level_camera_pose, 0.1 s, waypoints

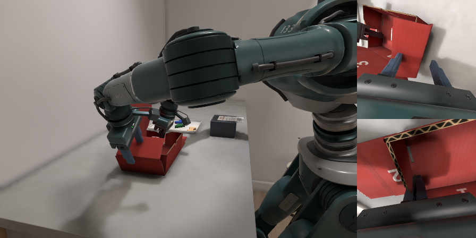R -76 345 879, -26 96 6, -23 -1 -97, 3. L -127 267 637, 13 85 50, -21 52 -83, 66. Base. Camera 362, 0 27 96, 100 0 0
R481586470474596506477499403003 L468567409513585550479552417066 B500500500

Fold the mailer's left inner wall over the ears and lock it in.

R481590470475597505477499403004 L469568414513586550478552417066
